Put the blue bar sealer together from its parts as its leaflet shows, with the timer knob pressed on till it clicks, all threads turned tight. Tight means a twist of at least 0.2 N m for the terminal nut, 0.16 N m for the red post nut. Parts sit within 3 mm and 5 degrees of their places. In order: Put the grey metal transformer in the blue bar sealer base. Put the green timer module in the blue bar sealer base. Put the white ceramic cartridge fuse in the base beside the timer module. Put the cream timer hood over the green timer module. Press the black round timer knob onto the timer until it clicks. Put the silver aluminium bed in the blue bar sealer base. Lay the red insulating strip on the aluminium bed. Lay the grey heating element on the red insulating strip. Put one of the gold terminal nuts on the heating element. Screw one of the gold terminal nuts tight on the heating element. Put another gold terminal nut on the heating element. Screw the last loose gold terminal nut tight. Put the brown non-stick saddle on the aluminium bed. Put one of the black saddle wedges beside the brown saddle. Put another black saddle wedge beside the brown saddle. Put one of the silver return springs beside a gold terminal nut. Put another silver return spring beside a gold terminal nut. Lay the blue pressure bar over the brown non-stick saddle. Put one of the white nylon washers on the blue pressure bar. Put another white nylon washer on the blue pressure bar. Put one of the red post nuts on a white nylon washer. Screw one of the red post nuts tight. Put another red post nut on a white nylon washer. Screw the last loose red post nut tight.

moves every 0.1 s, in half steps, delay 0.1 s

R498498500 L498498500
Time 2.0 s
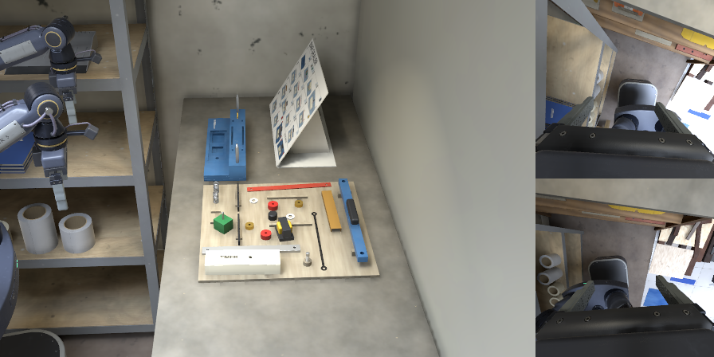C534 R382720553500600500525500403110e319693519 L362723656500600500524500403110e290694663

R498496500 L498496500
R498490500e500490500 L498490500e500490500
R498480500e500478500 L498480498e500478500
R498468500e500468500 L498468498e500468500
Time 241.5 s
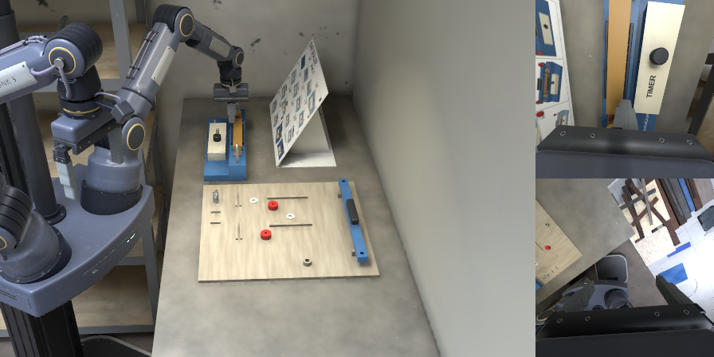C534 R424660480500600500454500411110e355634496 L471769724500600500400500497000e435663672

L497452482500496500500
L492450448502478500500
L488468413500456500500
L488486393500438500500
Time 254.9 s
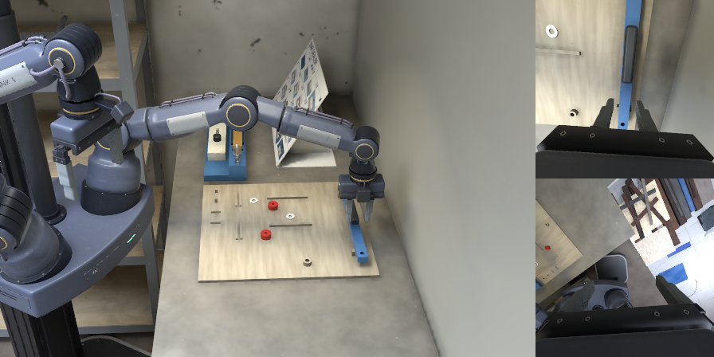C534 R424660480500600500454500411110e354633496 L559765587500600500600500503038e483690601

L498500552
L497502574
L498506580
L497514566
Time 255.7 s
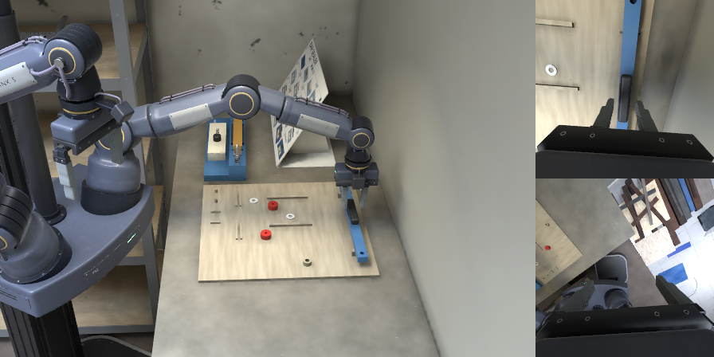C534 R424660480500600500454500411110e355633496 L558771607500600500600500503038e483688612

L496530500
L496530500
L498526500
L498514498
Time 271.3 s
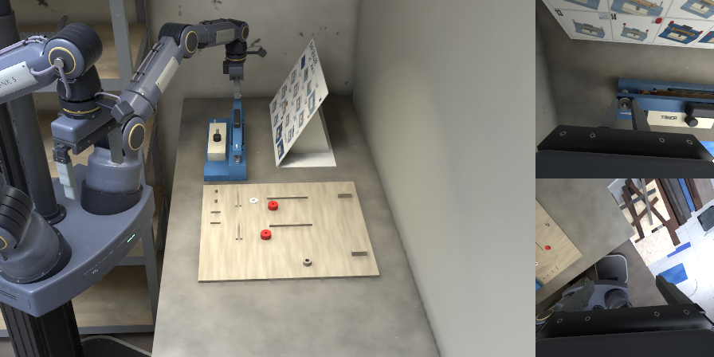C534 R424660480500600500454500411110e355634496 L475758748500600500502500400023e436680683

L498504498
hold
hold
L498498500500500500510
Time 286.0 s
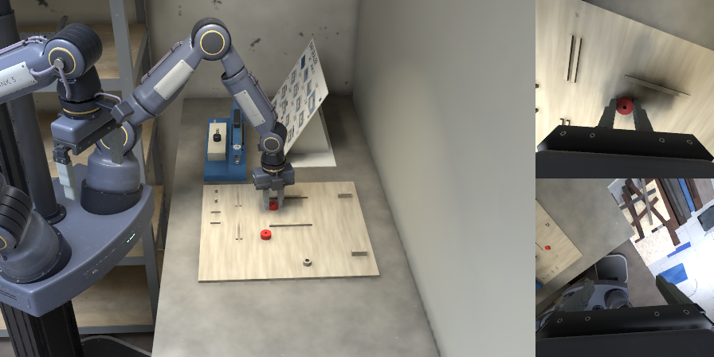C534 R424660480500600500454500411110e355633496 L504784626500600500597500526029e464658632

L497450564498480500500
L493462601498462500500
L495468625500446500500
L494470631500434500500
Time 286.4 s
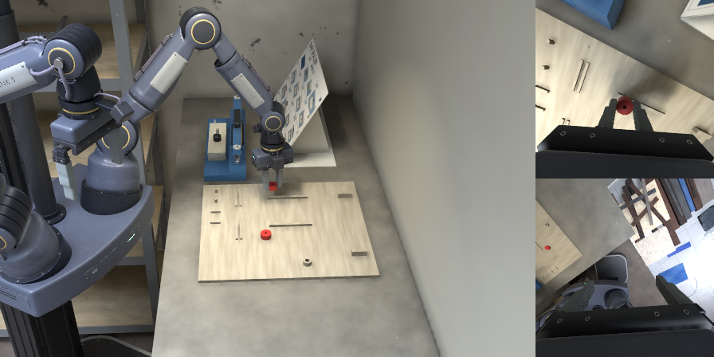C534 R424660480500600500454500411110e355633496 L503774641500600500590500544029e457653637

L492468631500430500500e479500538
L488470631500428500500e483504535
L483470628502430500500e488506531
L481470628502430500500
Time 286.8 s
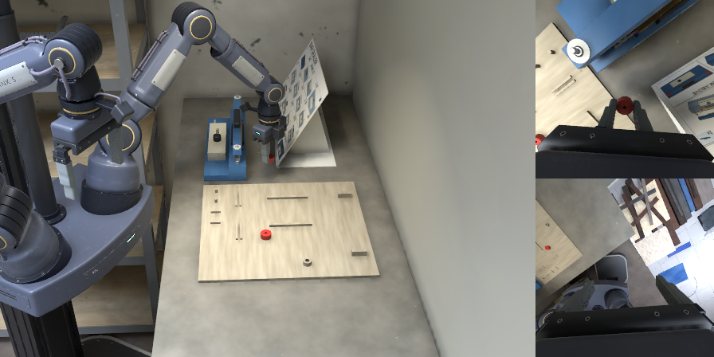C534 R424660480500600500454500411110e355633496 L501768669500600499556500583029e452653645

L478468630500428500500
L472468630500426500500
L467470627500428500500
L463470625502428500500
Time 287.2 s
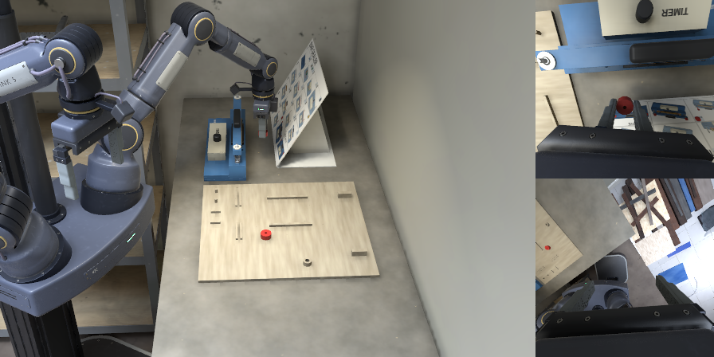C534 R424660480500600500454500411110e355633496 L496762696500600499506501600029e451656651

L457468625502428500500
L453468620500430500500
L449470618500432500500
L445470620502432500500
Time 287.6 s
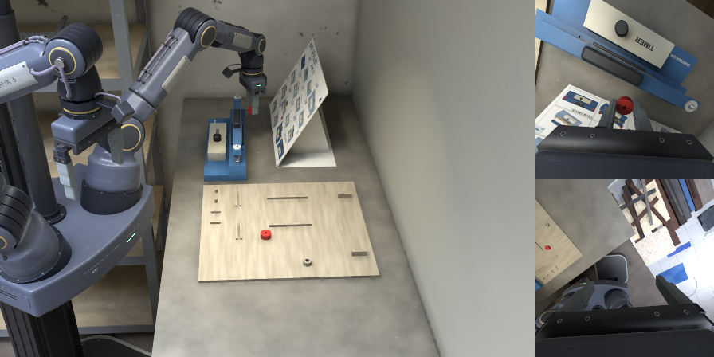C534 R424660480500600500454500411110e355633496 L486756723500600499454500589029e451663660

L448472612502442500500
L453478600500456500500
L465498569500476498500
L481516538502490498500
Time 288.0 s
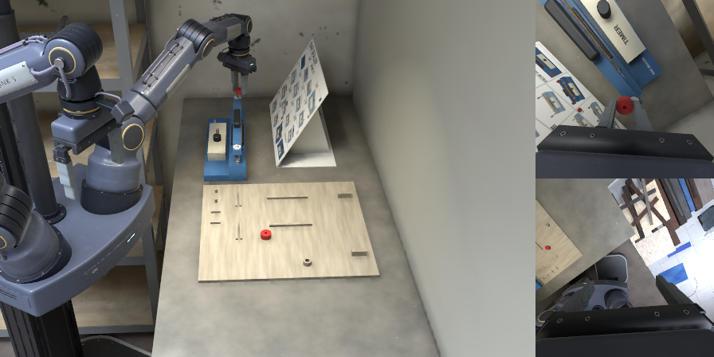C534 R424660481500600500454500411110e355633496 L476751746500600499424500565029e449676673

L493512515
hold
hold
L498498498
hold
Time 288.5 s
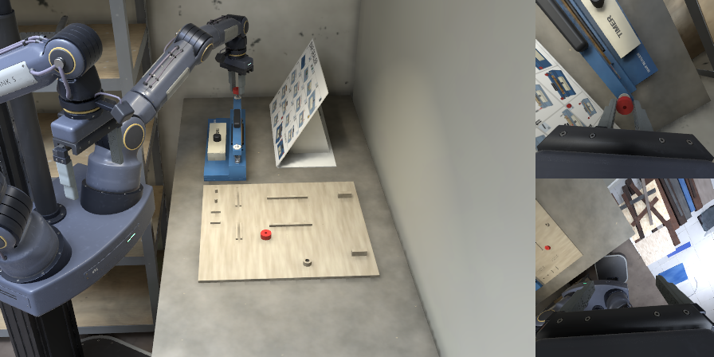C534 R424660480500600500454500411110e355633496 L475753749500600500423500563029e447680676

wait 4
L498500498
L496502496
L496506498
L498506498
L498508500
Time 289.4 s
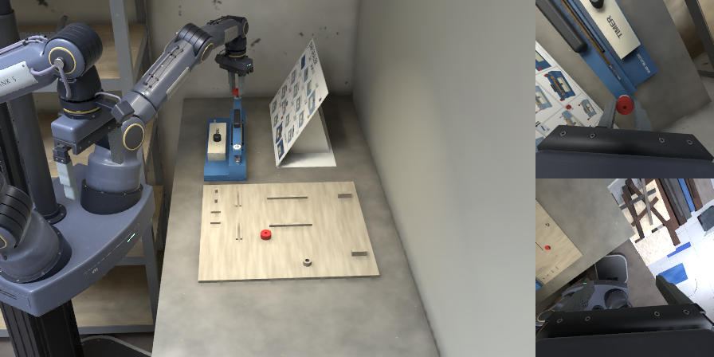C534 R424660480500600500454500411110e355633496 L474754748500600500423500563029e448680676

L498510498
L498508498
hold
hold
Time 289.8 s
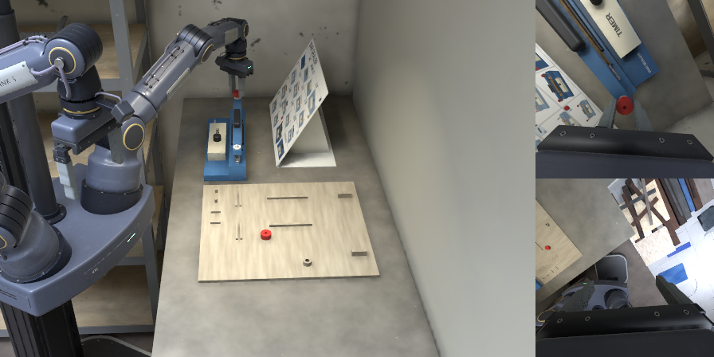C534 R424660480500600500454500411110e355633496 L475756748500600500423500563028e448681676

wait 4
L496502496
hold
L496504496498500502500
hold
hold
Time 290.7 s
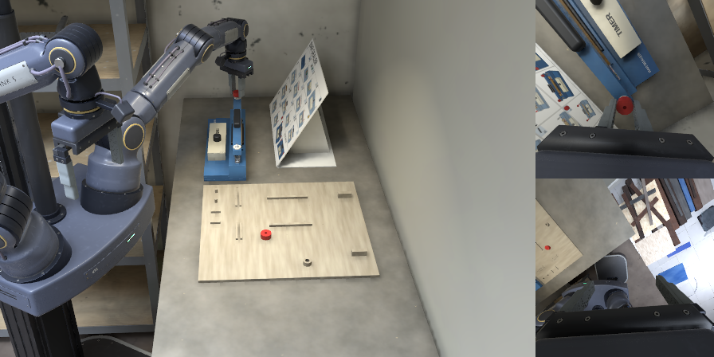C534 R424660480500600500454500411110e355633496 L475756748500600500423500563028e448681676

L496502498500500500490
hold
hold
L496504496498548500500
L496504496498594500500
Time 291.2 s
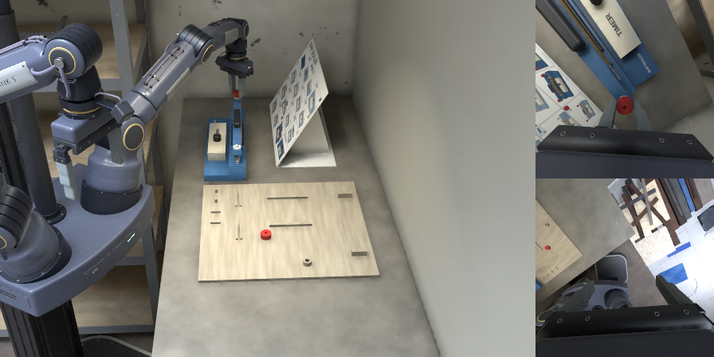C534 R424660480500600500454500411110e355633496 L475756748500600500424500566028e448681676

L496502496500614500500
L496502496500612500500
L496502496498614500500
L496502496498618502500
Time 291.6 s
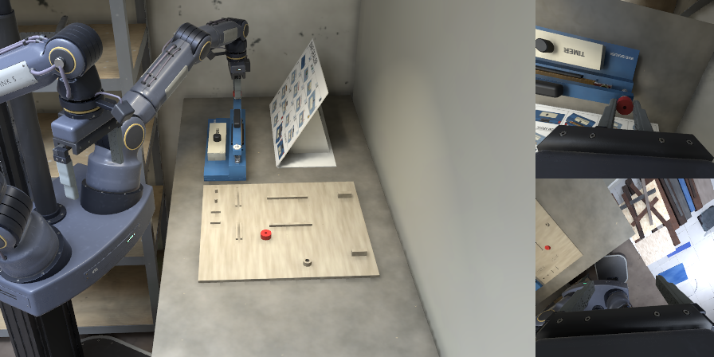C534 R424660481500600500454500411110e355633496 L475756748500600500496500600028e446680677

L496502496500616502500
L496502496498616500500
L496502496498614500500
L496502496498618500500
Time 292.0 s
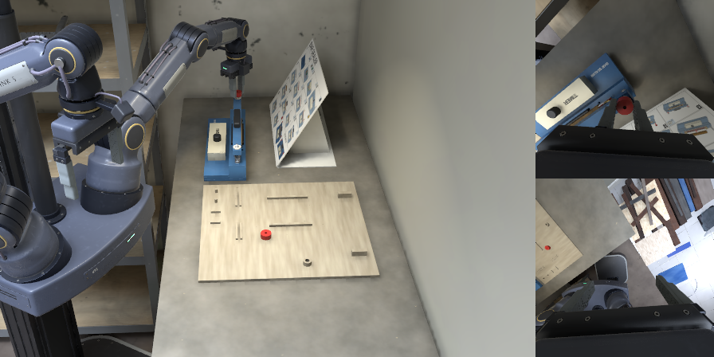C534 R424660480500600500454500411110e355633496 L475756749500600500573500569028e444679678

L496502496498614500500
L496502496500618500500e483500513
L496502496500618502500
L496502496498616502500
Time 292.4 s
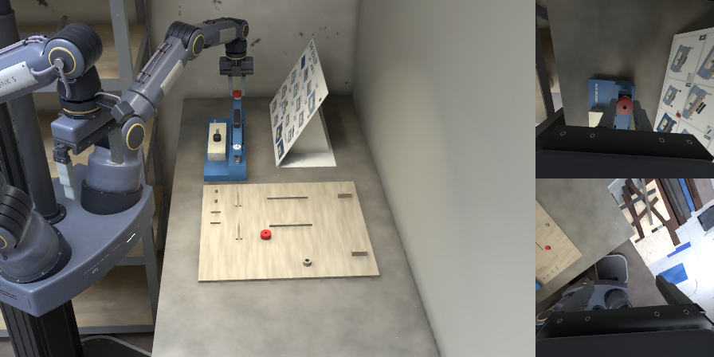C534 R424660480500600500454500411110e355633496 L475756749500600501600500492028e441679680

L496502496498614500500
L496502496500616500500
L496502496500614500500
L496502496498616502500
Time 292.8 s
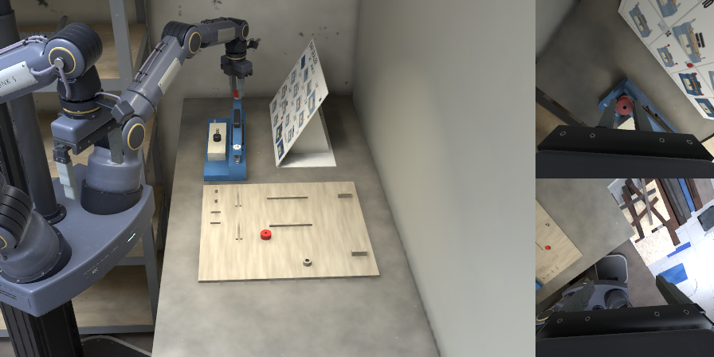C534 R424660480500600500454500411110e355633496 L475756749500600500561500421028e439679681

L496502496500618502500
L496502496500618500500
L496502496500616500500
L496502496500616500500
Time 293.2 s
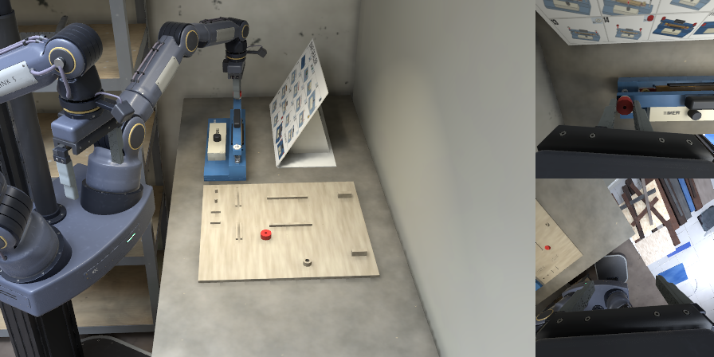C534 R424660480500600500454500411110e355633496 L475756749500600500481500402028e437679682

L496502496500614500500
L496502496500614500500
L496502496500614500500
L496502496500614500500
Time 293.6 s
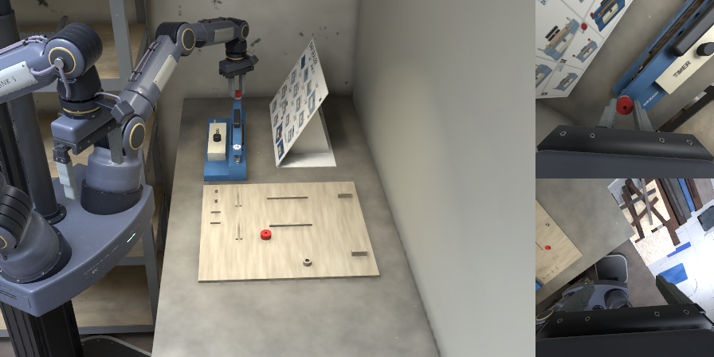C534 R424660480500600500454500411110e355633496 L475756748500600500415500448028e434679683

L496502496500616502500
L496502496498612502510
L496502496498584500508
L496502496498550500500
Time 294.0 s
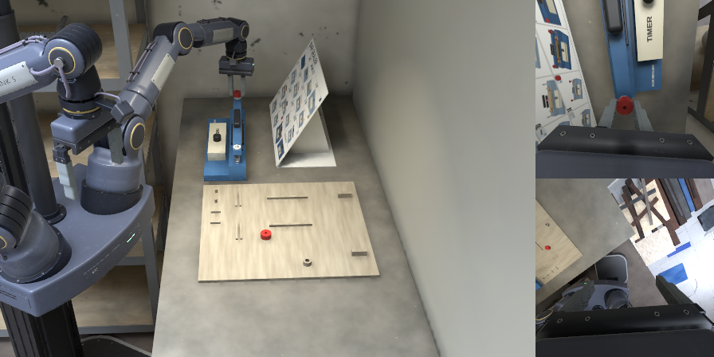C534 R424660480500600500454500411110e355633496 L475756748500600500403500525028e433680684

L496502496500524500500
hold
L498496500500502500500
hold
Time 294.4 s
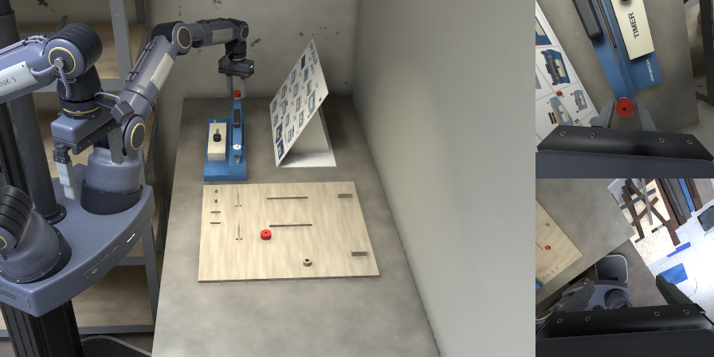C534 R424660480500600500454500411110e355633496 L474757748500600500408500540036e432680685

hold
hold
L498496498500452500500
L498496498500404500500
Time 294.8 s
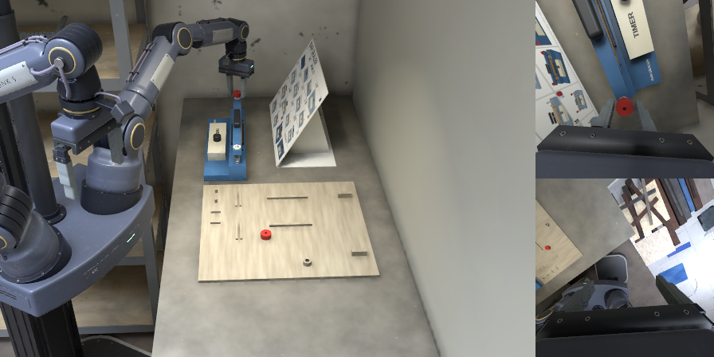C534 R424660480500600500454500411110e355633496 L474757748500600500407500537036e432680685

L498496500500384500500
L498498500500384500500
L498498498500382500500
L500496498500382500500
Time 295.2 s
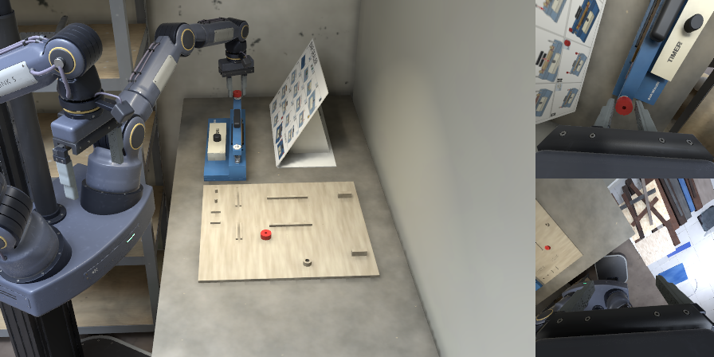C534 R424660480500600500454500411110e355633496 L474757748500600500410500456036e434680684

L500496498500382500500
L498498500500382500500
L498498498500384500500
L498498498500384500500e504498498
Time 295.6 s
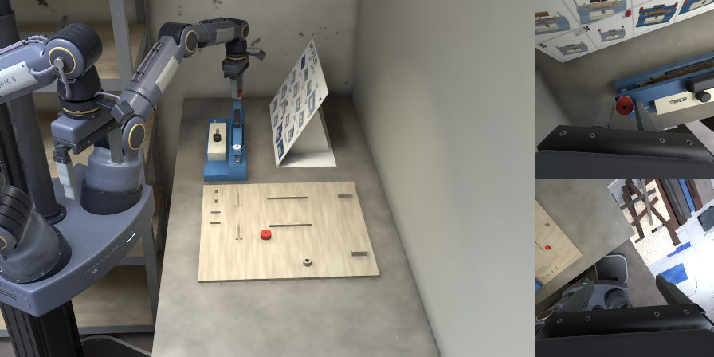C534 R424660480500600500454500411110e355633496 L474756748500600500475500403036e436679682

L496498498500384500500
L496498500500382500500
L498498500500382500500
L500498498500384500500
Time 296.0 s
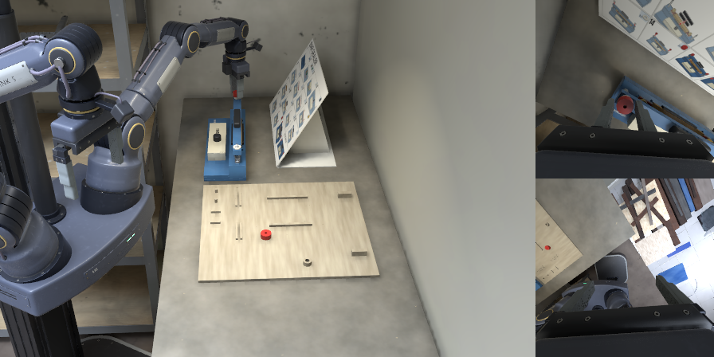C534 R424660480500600500454500411110e355633496 L474756748500600500557500418036e438679681

L498498498500384500500
L498498498500382500500
L498498498500382500500
L498498498500384500500
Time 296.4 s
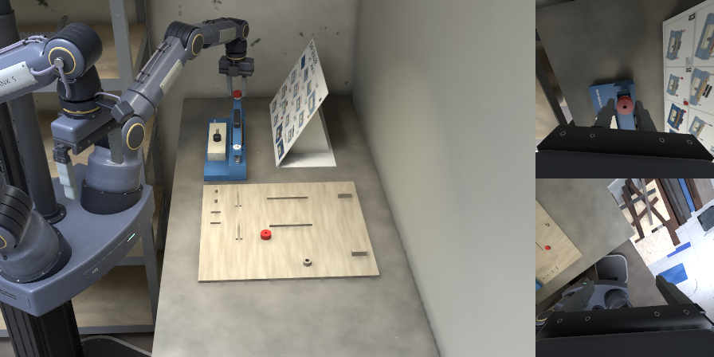C534 R424660480500600500454500411110e355633496 L474756748500600500599500490036e441679680

L498498500500382498500
L498498500500386498500
L498498498500386500500
L498498498500382500500
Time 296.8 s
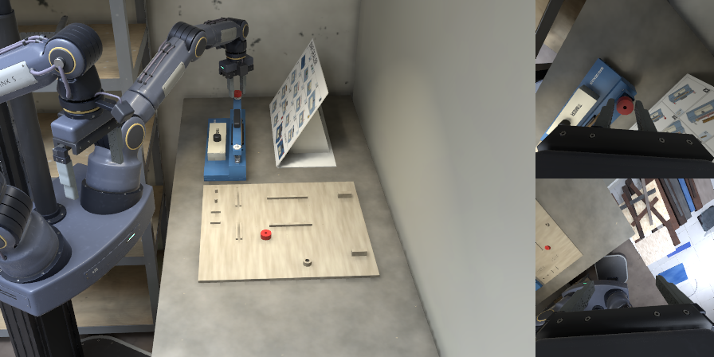C534 R424660480500600500454500411110e355633496 L474756748500600500573500568036e443679679

L498498500500382500500
L498498498500382500500
L498498498500382500500
L496496498500382500500
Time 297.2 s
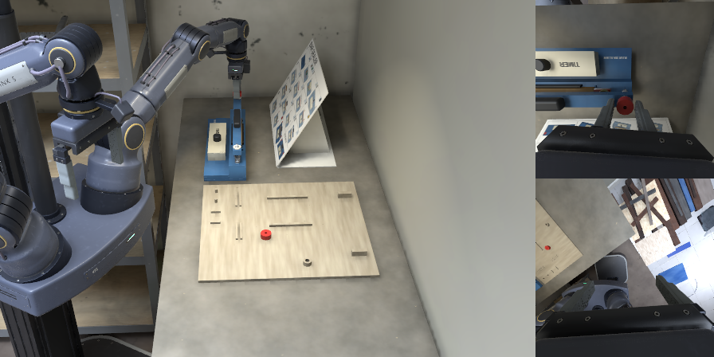C534 R424660480500600500454500411110e355633496 L475756748500600500495500600036e445680678

L498496500500386500500
L498498500500390500480
L498500500500416500500
L498498498500452500500
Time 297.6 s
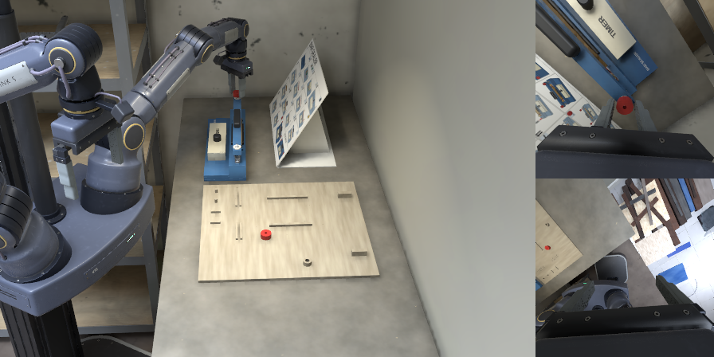C534 R424660480500600500454500411110e355633496 L474756749500600500424500566036e448681677

L498498498500476500500
hold
hold
hold
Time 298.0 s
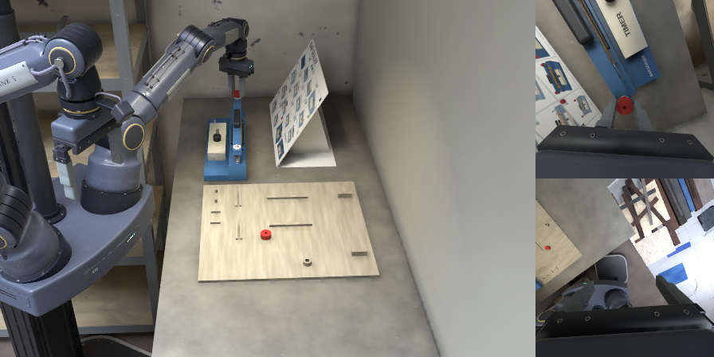C534 R424660480500600500454500411110e355633496 L475756748500600500415500553029e448681677

hold
L498498498502548500500
L498498498502596500500
L498498498500618500500
L498498498500616500500
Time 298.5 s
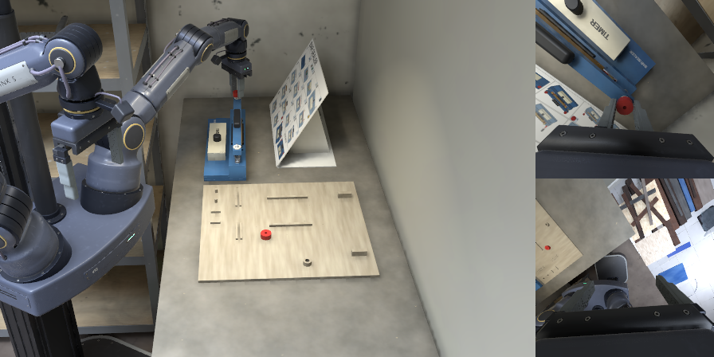C534 R424660480500600500454500411110e355633496 L475756748500600500447500585029e447681677

L498498498500616500500
L498498498500616500500
L498498498500616500500
L498498498500618500500
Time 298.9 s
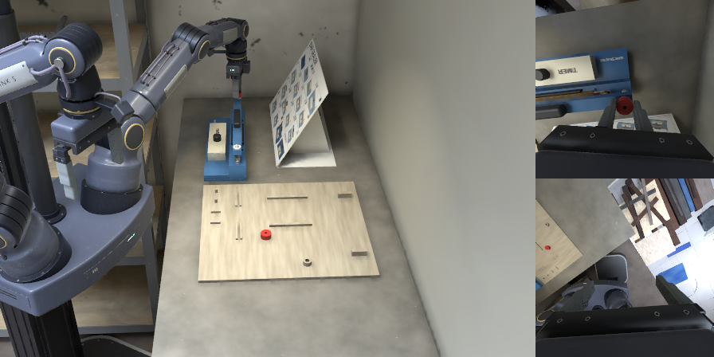C534 R424660480500600500454500411110e355633496 L474756749500600500528500596029e445680678

L498498498500620500500
L498498498500616500500
L498498498500618500500
L498496498500618500500e483498509
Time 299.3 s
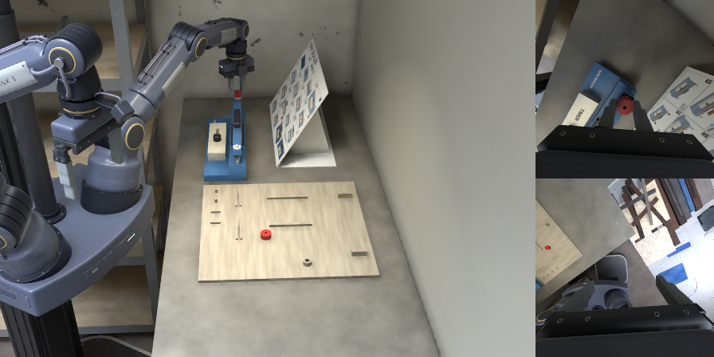C534 R424660480500600500454500411110e355633496 L475756749500600500592500540029e443679679

L498496498500616500500
L498496498500618500500
L498496498500618500500
L498496498500616500500
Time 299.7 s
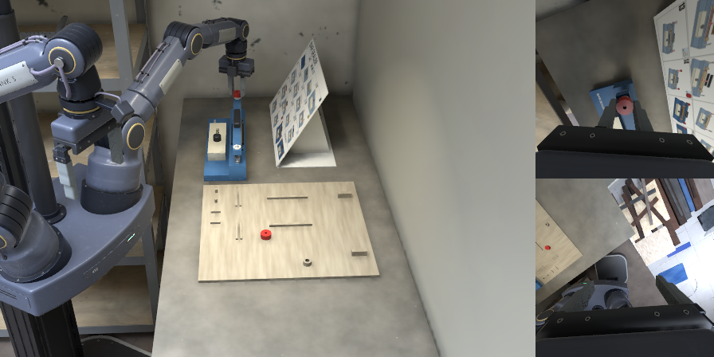C534 R424660481500600500454500411110e355633496 L475756749500600500591500458029e440679680

L498496498500618500500
L498496498500616500500
L498496498500618500500
L498496498500618500500
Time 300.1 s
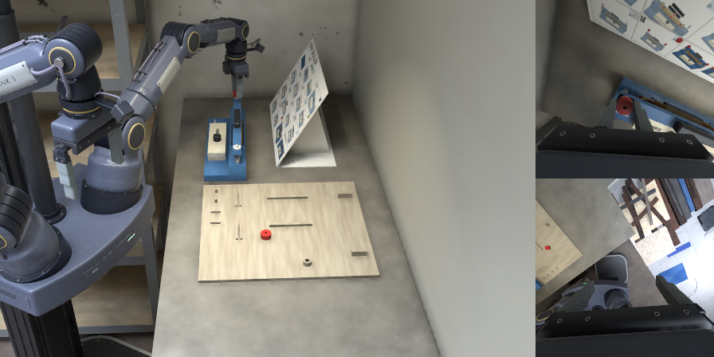C534 R424660480500600500454500411110e355633496 L475756749500600500527500404029e438679682

L498496498500618500500
L496496498500616500500
L496496498500618500500
L498496498500620500500
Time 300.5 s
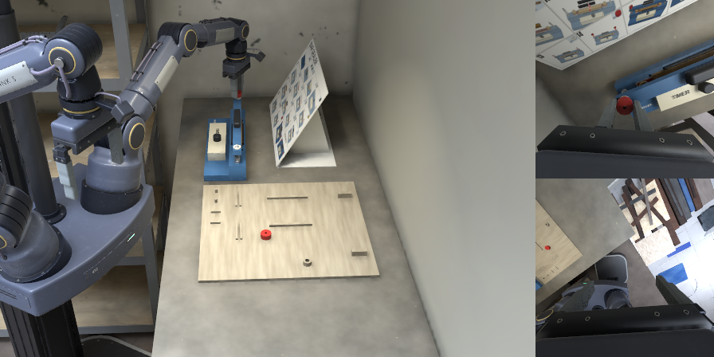C534 R424660480500600500454500411110e355633496 L475756748500600500445500417029e436679683

L498496498500618500500
L498496498500616500500
L498496498500618500500
L498496498500614500510
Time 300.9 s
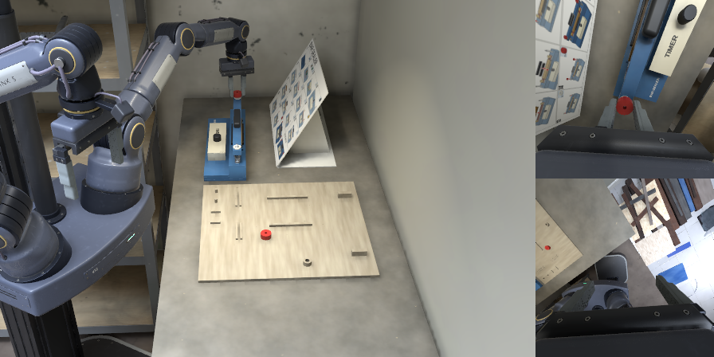C534 R424660480500600500454500411110e355633496 L475756748500600500401500487029e434680684

L498496498500584500508
L498496498500548500500
L498496498500522500500
L498498498500508500500
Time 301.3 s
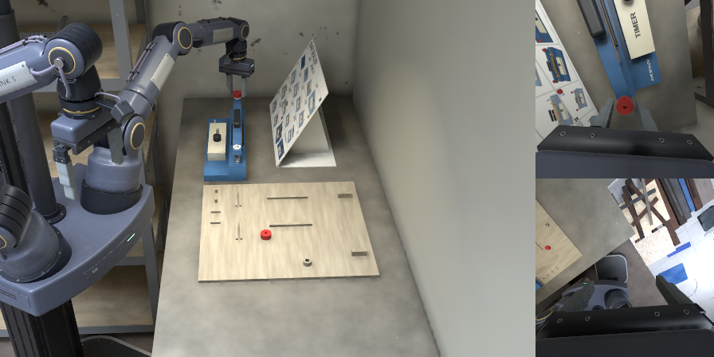C534 R424660480500600500454500411110e355633496 L475756748500600500408500539039e432680685

hold
hold
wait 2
L498498498500452498500
L498498498500404500500
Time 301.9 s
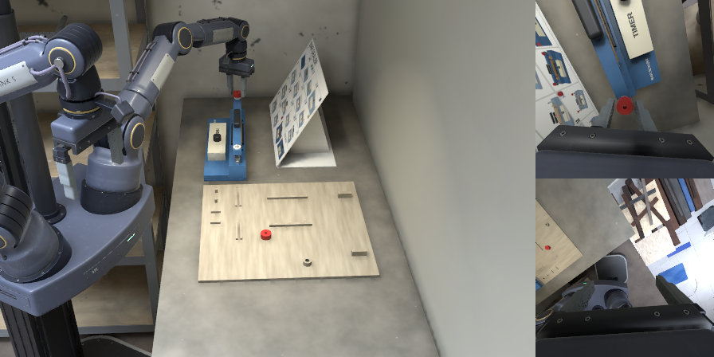C534 R424660480500600500454500411110e355633496 L475756748500600500409500541037e432680685

L498498500500384500500
L498500500500382500500e504502498
L496498500500382500500
L496498498500382500500
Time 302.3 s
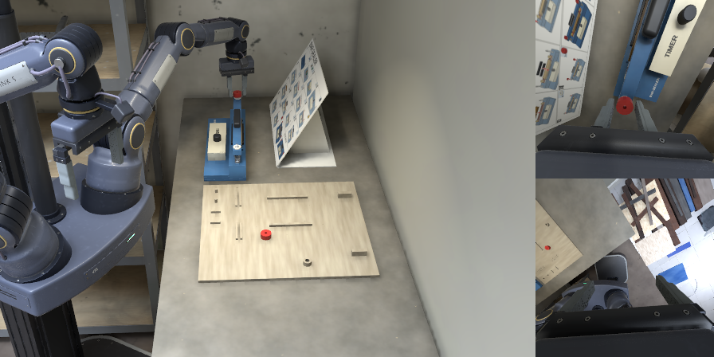C534 R424660480500600500454500411110e355633496 L475756748500600500406500466037e434680684

L498498498500384500500
L500498498500384500500
L498498498500382500500
L498498498500382500500
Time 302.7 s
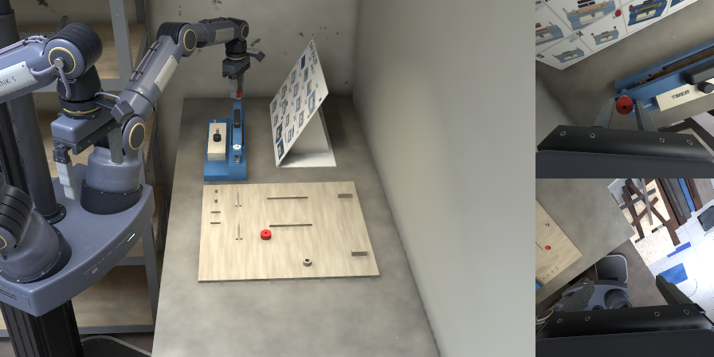C534 R424660480500600500454500411110e355633496 L474756748500600500464500407037e436679683

L498500498500384500500
L498500500500382500500
L498498498500382500500
L498498498500382500500
